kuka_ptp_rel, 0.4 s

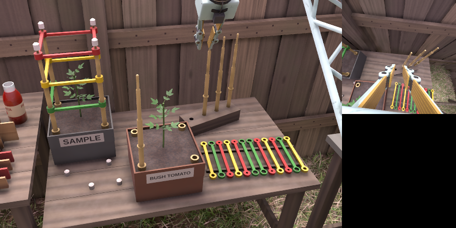R joints 62 48 70 0 33 -1, 555 -975 466, 22 -41 -88, -88 -48 0, 30. Torso joints 166. Base. Camera 289 210 1000, 26 -77 -58, -95 -33 1

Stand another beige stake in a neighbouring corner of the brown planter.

PTP_REL {A1 3.76, A2 5.46, A3 -13.17, A4 0.35, A5 6.57, A6 -0.38}
